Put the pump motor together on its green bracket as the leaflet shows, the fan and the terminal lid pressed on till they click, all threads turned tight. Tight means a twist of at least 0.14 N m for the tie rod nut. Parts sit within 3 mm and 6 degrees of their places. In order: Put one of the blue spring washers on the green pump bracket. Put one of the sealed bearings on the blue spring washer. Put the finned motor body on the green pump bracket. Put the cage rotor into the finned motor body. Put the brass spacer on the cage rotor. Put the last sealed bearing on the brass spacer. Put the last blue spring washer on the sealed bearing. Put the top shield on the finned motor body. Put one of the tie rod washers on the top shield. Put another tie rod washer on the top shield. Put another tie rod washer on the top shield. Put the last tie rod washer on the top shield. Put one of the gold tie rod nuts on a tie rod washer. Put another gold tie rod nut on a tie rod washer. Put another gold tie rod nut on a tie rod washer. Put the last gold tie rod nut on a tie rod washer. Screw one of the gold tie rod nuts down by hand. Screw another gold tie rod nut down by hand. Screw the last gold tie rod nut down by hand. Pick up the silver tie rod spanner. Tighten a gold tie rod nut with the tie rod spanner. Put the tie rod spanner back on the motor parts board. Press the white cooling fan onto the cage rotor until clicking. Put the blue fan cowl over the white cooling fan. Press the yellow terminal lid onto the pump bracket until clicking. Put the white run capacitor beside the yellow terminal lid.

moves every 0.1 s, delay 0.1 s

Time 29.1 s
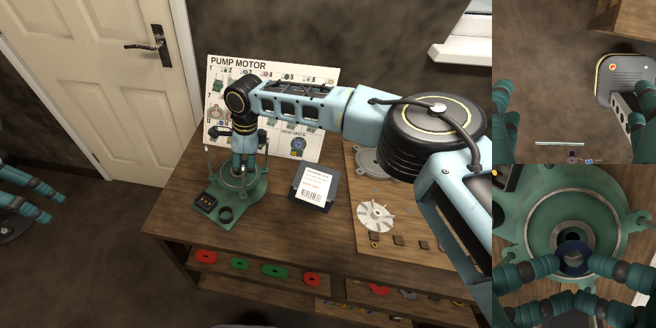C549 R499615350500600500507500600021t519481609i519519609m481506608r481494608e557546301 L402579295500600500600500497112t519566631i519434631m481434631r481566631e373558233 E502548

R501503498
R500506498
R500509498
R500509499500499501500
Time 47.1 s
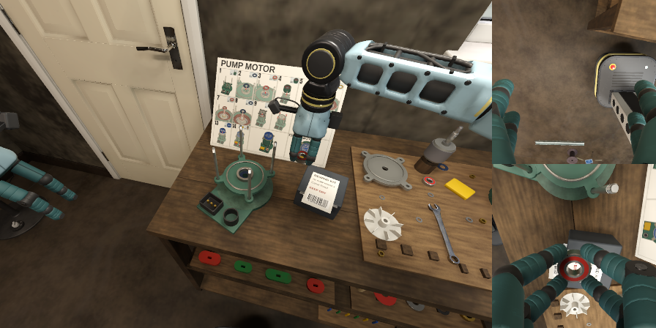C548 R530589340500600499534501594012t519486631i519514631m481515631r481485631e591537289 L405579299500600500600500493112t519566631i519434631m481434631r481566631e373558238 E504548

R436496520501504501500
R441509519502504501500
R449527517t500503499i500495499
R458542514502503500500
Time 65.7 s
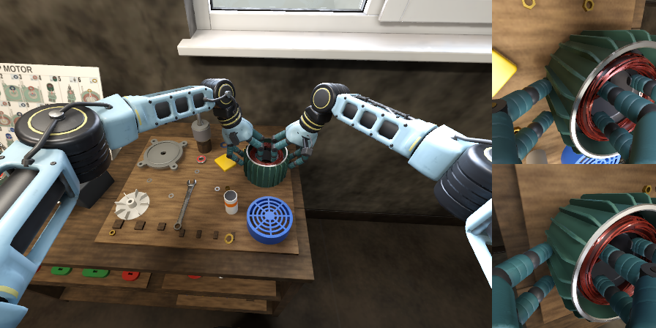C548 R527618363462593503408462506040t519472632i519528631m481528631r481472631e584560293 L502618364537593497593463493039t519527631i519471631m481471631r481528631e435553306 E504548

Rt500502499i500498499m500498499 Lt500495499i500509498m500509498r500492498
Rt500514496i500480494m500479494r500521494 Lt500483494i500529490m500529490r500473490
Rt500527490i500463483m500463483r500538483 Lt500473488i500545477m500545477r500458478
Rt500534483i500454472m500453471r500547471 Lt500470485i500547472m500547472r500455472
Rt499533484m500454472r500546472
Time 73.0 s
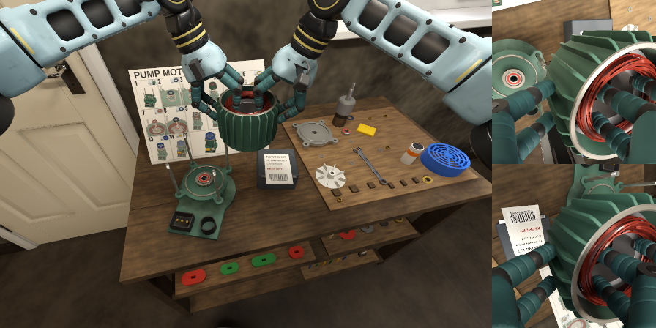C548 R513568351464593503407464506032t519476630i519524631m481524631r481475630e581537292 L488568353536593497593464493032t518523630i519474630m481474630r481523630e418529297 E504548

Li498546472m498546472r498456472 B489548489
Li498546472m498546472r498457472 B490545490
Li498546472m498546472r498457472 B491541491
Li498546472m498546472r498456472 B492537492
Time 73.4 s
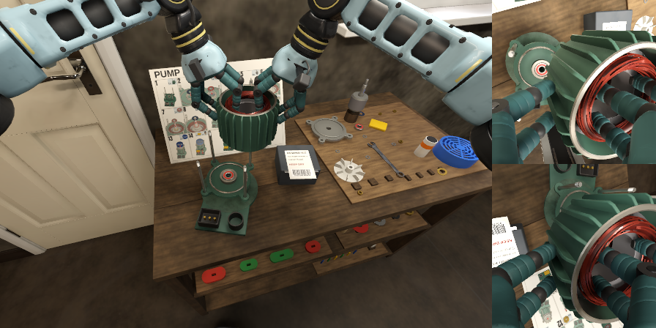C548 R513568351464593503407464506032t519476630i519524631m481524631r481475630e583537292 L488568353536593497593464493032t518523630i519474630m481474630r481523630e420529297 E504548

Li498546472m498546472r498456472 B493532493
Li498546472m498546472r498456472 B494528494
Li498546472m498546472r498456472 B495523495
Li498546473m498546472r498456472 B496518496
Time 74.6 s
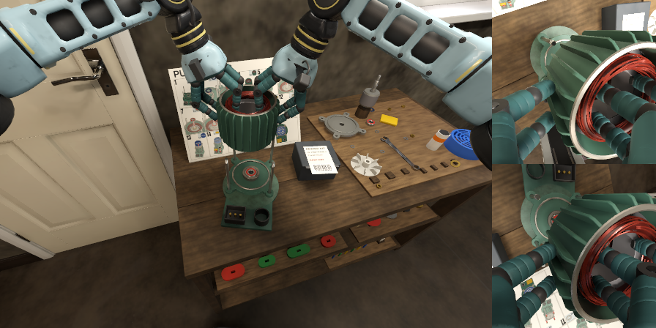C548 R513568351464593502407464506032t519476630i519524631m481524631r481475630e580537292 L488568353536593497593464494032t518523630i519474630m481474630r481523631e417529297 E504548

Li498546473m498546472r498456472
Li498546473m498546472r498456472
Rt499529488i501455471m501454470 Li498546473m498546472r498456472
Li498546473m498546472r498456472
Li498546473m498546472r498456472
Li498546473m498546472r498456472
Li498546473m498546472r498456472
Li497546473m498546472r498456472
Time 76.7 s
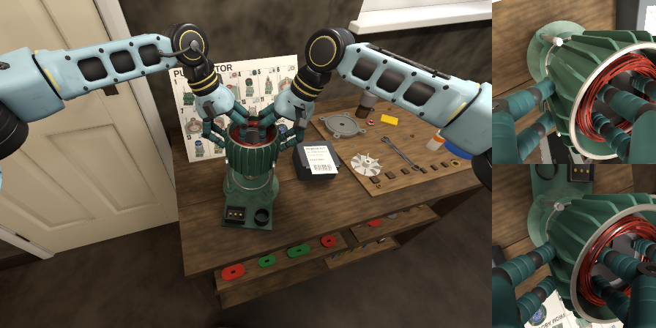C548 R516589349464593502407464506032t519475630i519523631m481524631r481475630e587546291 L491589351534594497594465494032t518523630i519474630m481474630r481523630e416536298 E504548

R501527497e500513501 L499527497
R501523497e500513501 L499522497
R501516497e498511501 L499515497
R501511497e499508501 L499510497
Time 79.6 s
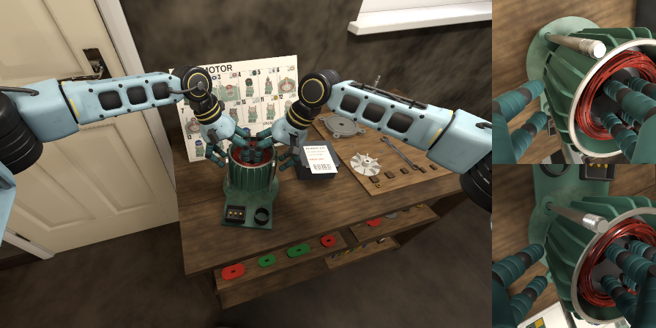C548 R516605350464593502407464506057t519464631i519536631m481536631r481464631e588553292 L491605351536593497593464493056t519536631i519463631m481464631r481536631e415544301 E504548

R505452483 L489454493501500501500e493477493
R510456469 L476459485501500503500e481480487
R515466457 L462466477500500505500e471484481
R519484447 L449476470500500506500
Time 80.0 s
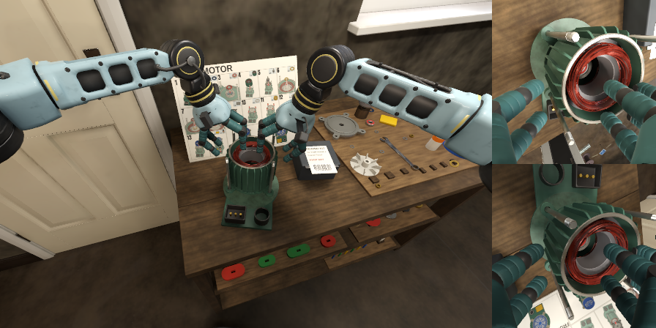C548 R517593347464593503407464506056t519464631i519536631m481536631r481464631e591547290 L489593351535594498593465494056t519536631i519463631m481464631r481536631e413538298 E504548

R521502441 L442485466500500507500
R521518440 L438491464500500508500
R521528440e537510466 L437493463499501508500
R521533441 L436494463499501508500
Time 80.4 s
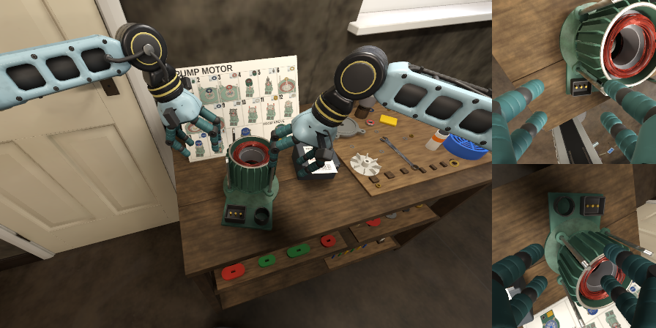C548 R523589329464593504407463506056t519464631i519536631m481536631r481464631e604547281 L471585341529596499596471494056t519536631i519464631m481463631r481536631e399535289 E504548

R520535442 L436494462499501509500
R519535445 L436495462500500509500
R516531451 L436494462500500509500
R511522465 L436494462499500508500
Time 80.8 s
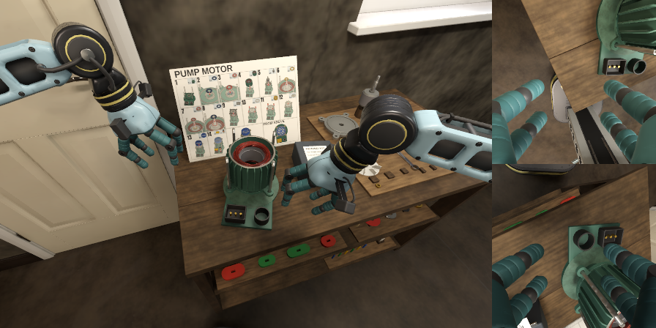C548 R530600311464593504407463506056t519464631i519536631m481536631r481464631e615551269 L450584330521598500598479493056t519536631i519464631m481463631r481536631e385538275 E504548

L436494463499500509500
L436495463499500509500
L435495463499500509500
L436495462499500509500
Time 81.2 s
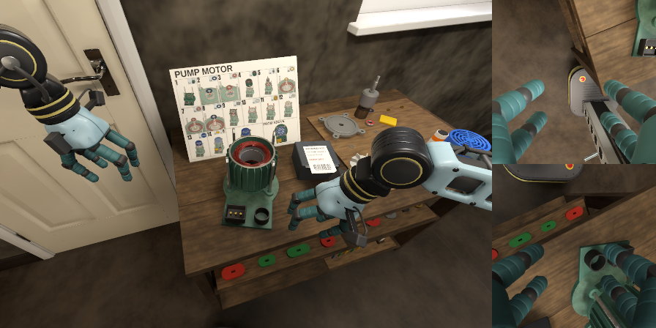C548 R533605303463593503407463506056t519464631i519536631m481536631r481464631e619553264 L433582320514599500599486493056t519536631i519464631m481463631r481536631e376545260 E504548

L438494461499500508500
L448495460499500508500
R501500499 L461496461499500507500e498525464
R501500499 L476497471
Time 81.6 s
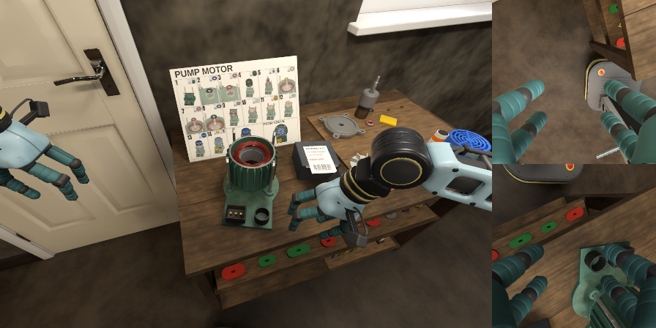C548 R533606303464593502407464506056t519464631i519536631m481536631r481464631e619553264 L413580308506600501600494493056t519536631i519464631m481463631r481536631e373553244 E504548

hold
L496499493499500502500
hold
L500500498
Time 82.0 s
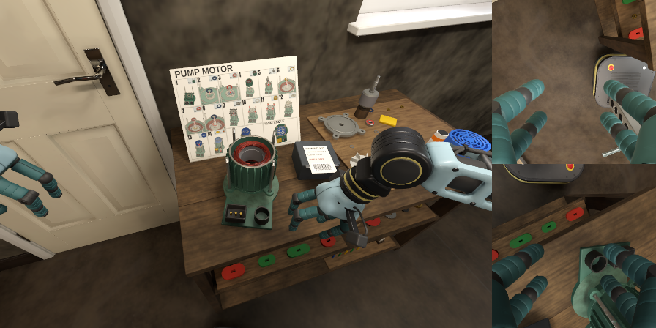C548 R533606303464593502407464506056t519464631i519536631m481536631r481464631e619553264 L405579300501600501600499493056t519536631i519464631m481463631r481536631e373558238 E504548

hold
hold
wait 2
R502500500 L501499499
hold
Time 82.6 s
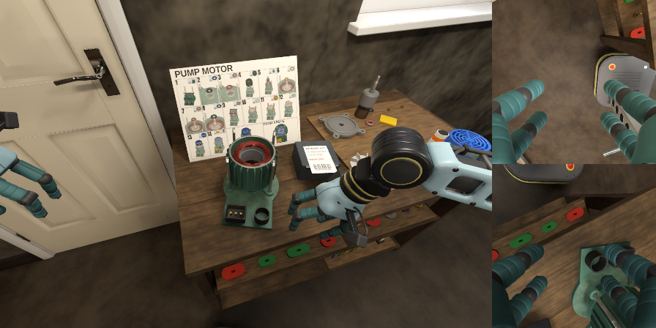C548 R533606303464593502407464506056t519464631i519536631m481536631r481464631e619553264 L404579299500600500600500493056t519536631i519464631m481463631r481536631e373558238 E504548

hold
hold
hold
Rt500511500i500489500m500489500r500511500
R500499499t500508499i500487498m500487498r500513498
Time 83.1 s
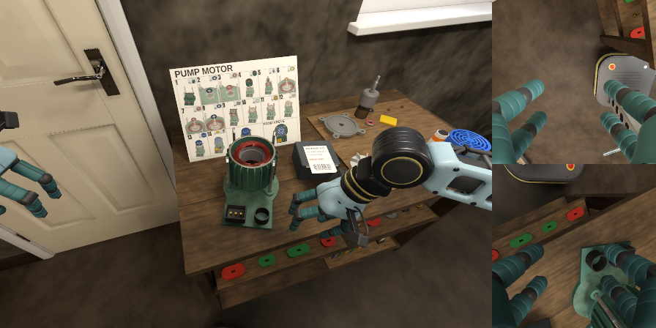C548 R533606303464593502407464506056t519464631i519536631m481536631r481464631e619553263 L404579299500600500600500493056t519536631i519464631m481463631r481536631e373558238 E504548

Rt500503500i500496500m500496500r500504500
Rt500504500i500496500m500496500r500504500
Rt500513498i500482496m500482495r500518496
Rt500503500i500498500m500497500r500503500
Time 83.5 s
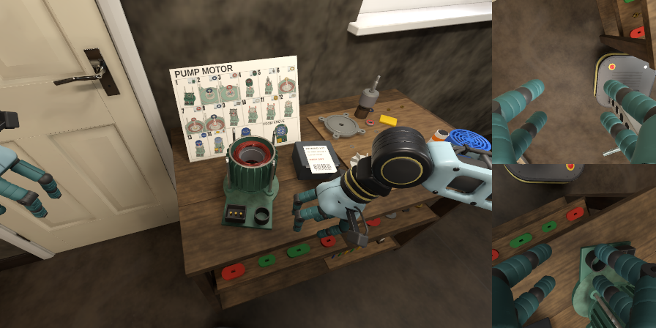C548 R533605303464593502407464506037t519473630i519526631m481526631r481473631e619553264 L404579299500600500600500493056t519536631i519464631m481463631r481536631e373558238 E504548

Rt500508498i500487496m500486496r500513496
Rt500496501i500507502m500507502r500493502
hold
Rt500495502
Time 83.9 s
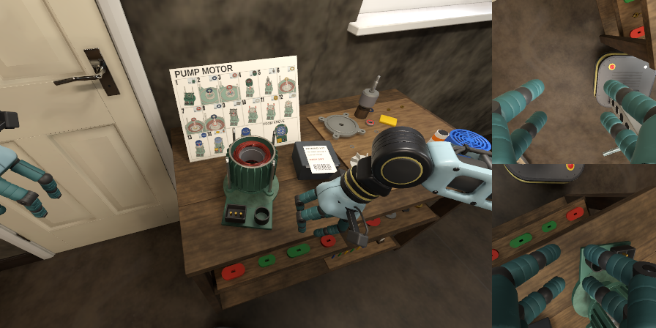C548 R533605303464593502407464506025t519478630i519519629m481518629r481481629e619553264 L404579299500600500600500493056t519536631i519464631m481463631r481536631e373558238 E504548

hold
hold
B500499502
B499495507
B497489515
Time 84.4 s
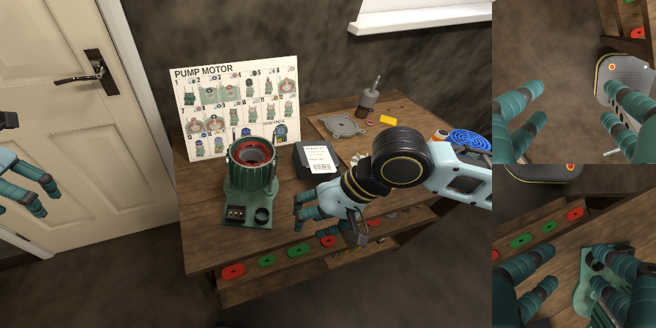C548 R533605303464593502407464506034t519475631i519525631m481524631r481475631e619553264 L404579299500600500600500493056t519536631i519464631m481463631r481536631e373558238 E504548

B495483524
B494478532
B493473540
B493467547
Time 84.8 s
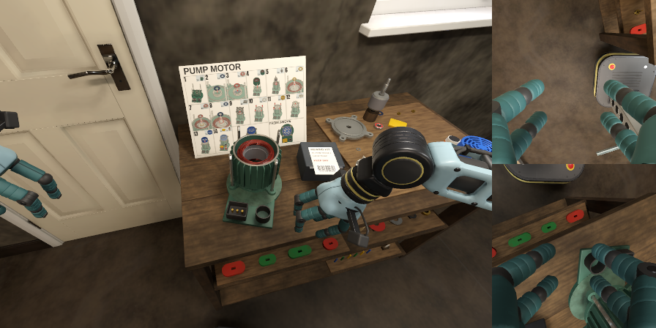C548 R533605303464593502407464506034t519475631i519525631m481525631r481475631e620553263 L405579299500600500600500493056t519536631i519464631m481463631r481536631e373558238 E504548

L501500499 B492463553
B491459559
B490455565
B489451570
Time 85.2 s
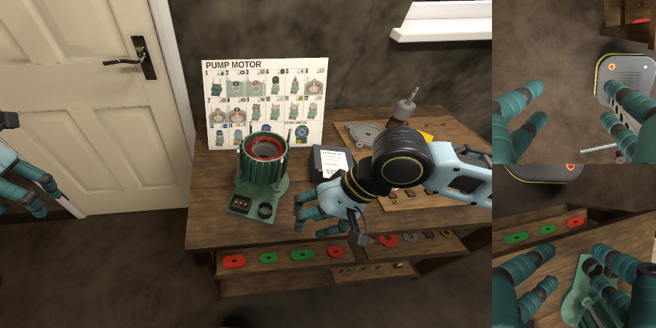C548 R533605303464593502407464506034t519475631i519525631m481525631r481475631e621553265 L405579299500600500600500493056t519536631i519464631m481463631r481536631e375558234 E504548

B489448574
B489446578
B489444580
B488443582
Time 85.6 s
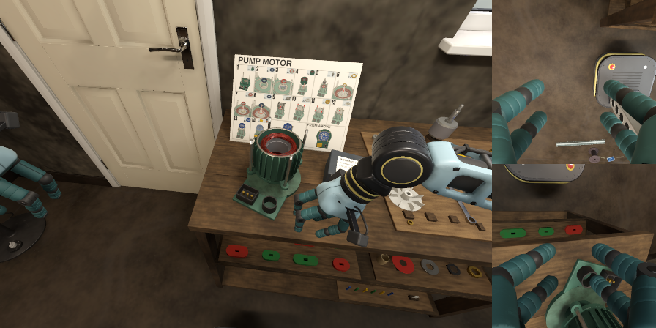C548 R533605304464593502407464506034t519475631i519525631m481525631r481475631e620553264 L405579299500600500600500493056t519536631i519464631m481463631r481536631e373558238 E504548

B488442583
B488442583
B489443582
B489444580
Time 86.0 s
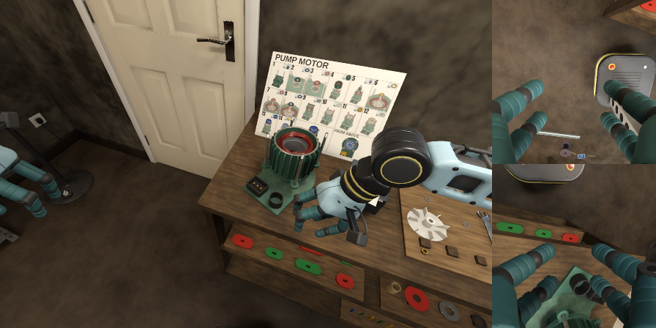C548 R533605304464593502407464506034t519475631i519525631m481525631r481475631e621553267 L405580299500600500600500493056t519536631i519464631m481463631r481536631e376558233 E504548

B489445578
B489448575
B490451570
B490454565
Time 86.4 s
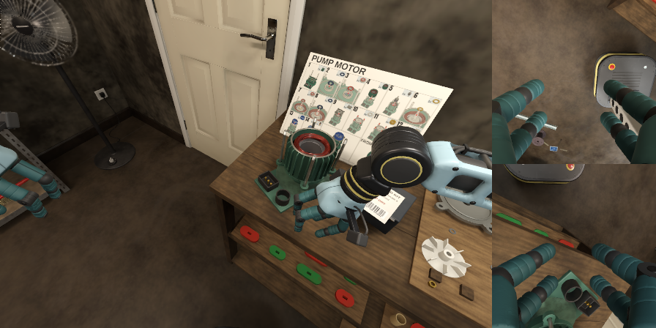C548 R533605304464593502407464506034t519475631i519525631m481525631r481475631e619553264 L404579299500600500600500493056t519536631i519464631m481463631r481536631e373558238 E504548

B490458560
B491463555
B493467548
B494472540
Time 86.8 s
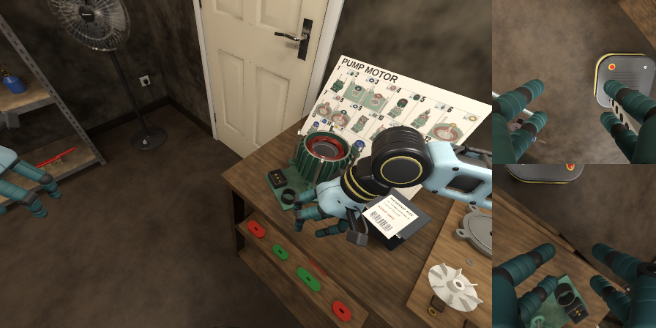C548 R533605304464593502407464506034t519475631i519525631m481525631r481475631e619553264 L404579299500600500600500493056t519536631i519464631m481463631r481536631e372558238 E504548

B494477532
B495483525
B497489517
B499494509
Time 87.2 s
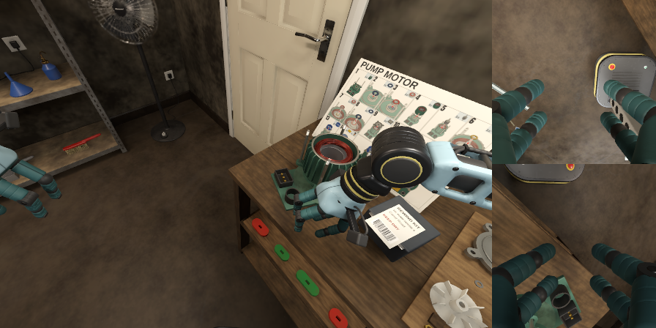C548 R533606303464593502407464506034t519475631i519525631m481525631r481475631e619553264 L404579299500600500600500493056t519536631i519464631m481463631r481536631e372558238 E504548

hold
hold
hold
hold
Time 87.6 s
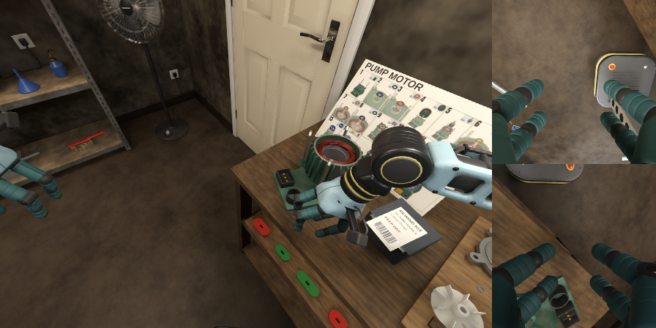C548 R533606303464593502407464506034t519475631i519525631m481525631r481475631e619553263 L405579299500600500600500493056t519536631i519464631m481463631r481536631e373558238 E504548

hold
hold
hold
E491498
E469494
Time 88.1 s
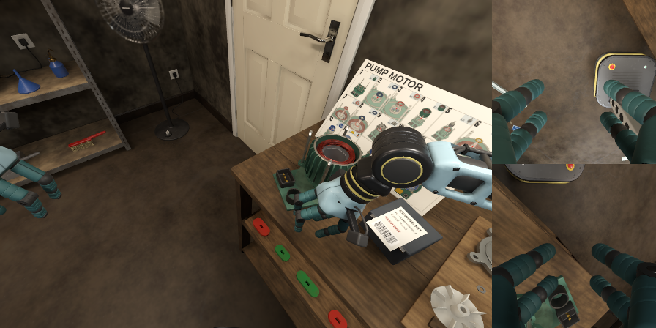C548 R533605303464593502407464506034t519475631i519525631m481525631r481475631e619553264 L405579299500600500600500493056t519536631i519464631m481463631r481536631e373558238 E504548

E438487
E405481
E378475
E361472
